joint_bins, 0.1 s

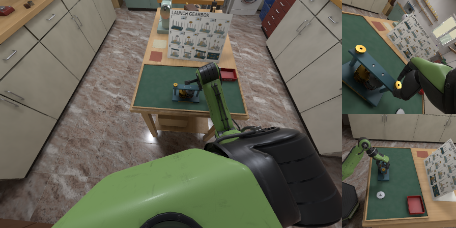R joints 13 22 123 -102 14, 485 -304 130, -4 -21 -98, 96 -29 2, 14, tips 15 27 124, 15 68 125, 7 44 64, -10 41 58. Torso joints 685. Base. Camera 111 -18 639, 43 -13 -89, -29 -96 0

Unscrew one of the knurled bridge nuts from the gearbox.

125 131 130 127 171 43 128 127 128 128 129 128 128 128 130 128 128 130 128 128 128 128
